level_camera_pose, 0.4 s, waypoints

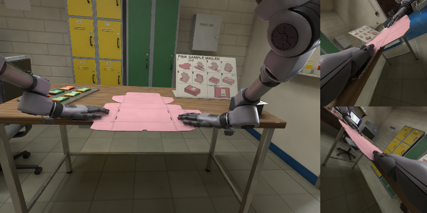R 173 346 640, -32 91 27, -71 -42 56, 28, tips 56 104 74, 30 142 98, 5 152 103, -20 143 99, -44 122 85. L -285 346 650, 32 91 27, -70 42 -57, 28, tips 56 -104 74, 30 -141 96, 5 -152 103, -20 -144 99, -44 -122 86. Base. Camera 1097, 2 33 94, 100 -6 0
R543587410468591527429458556028t500500500i500500500m500500500r500500500l500500500 L429587412532591527430542443028t500500500i500500500m500500500r500500500l500500500 B500500500

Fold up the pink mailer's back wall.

R536580408465591524423458548028i500500499m500501499r500501499 L424580422537589525425545451028i500499501m500499499r500500499
